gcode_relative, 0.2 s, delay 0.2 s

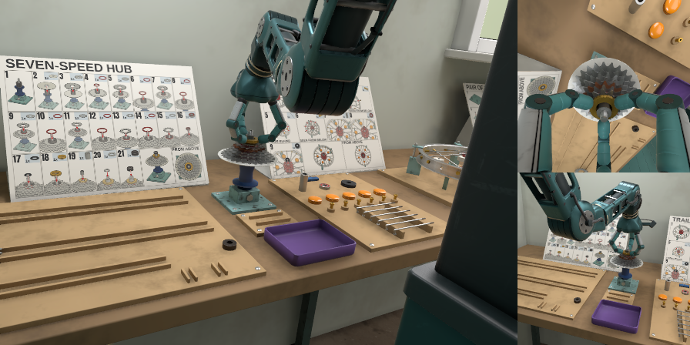R 563 -163 132, 0 0 -100, -99 12 0, 34, tips 0 -26 136, 22 13 136, -21 12 135. Base. Camera -198 317 367, 79 -53 -32, -53 -84 11

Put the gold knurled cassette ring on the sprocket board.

G91 G1 X0.0 Y0.0 Z0.0 A-0.1 B0.0 C18.6 S19.5
